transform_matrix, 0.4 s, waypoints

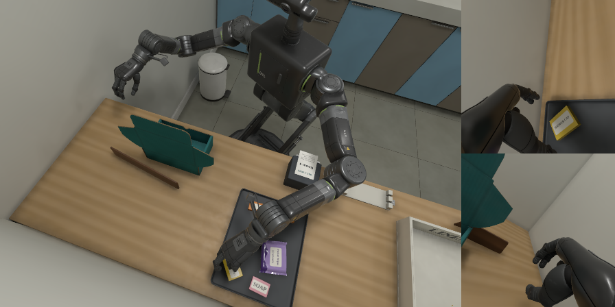R 584 -319 1016, 42 7 -91, 89 15 43, 38, tips 15 20 124, 24 73 125, 6 74 125, -10 40 66, -22 39 60. L 664 420 953, 15 30 -94, -92 39 -2, 94, tips 15 7 124, 24 -101 126, 6 -101 125, -10 -40 66, -21 -39 60. Base. Camera 764 433 1772, -37 -32 -87, -74 67 7
right matrix: -0.168 0.892 0.419 0.584 0.986 0.152 0.073 -0.319 0.002 0.425 -0.905 1.016; gripper: 0.038; thumb: 0.015 0.020 0.124; index: 0.024 0.073 0.125; middle: 0.006 0.074 0.125; ring: -0.010 0.040 0.066; little: -0.022 0.039 0.060
left matrix: -0.360 -0.921 0.147 0.664 -0.871 0.389 0.300 0.420 -0.333 -0.020 -0.943 0.953; gripper: 0.094; thumb: 0.015 0.007 0.124; index: 0.024 -0.101 0.126; middle: 0.006 -0.101 0.125; ring: -0.010 -0.040 0.066; little: -0.021 -0.039 0.060
base: 0.000 0.000 0.000

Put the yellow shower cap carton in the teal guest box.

right matrix: -0.169 0.892 0.419 0.583 0.986 0.152 0.074 -0.319 0.002 0.426 -0.905 1.016; index: 0.024 0.074 0.125
left matrix: -0.373 -0.914 0.163 0.671 -0.864 0.406 0.299 0.423 -0.339 -0.029 -0.940 0.945; gripper: 0.093; ring: -0.011 -0.040 0.066
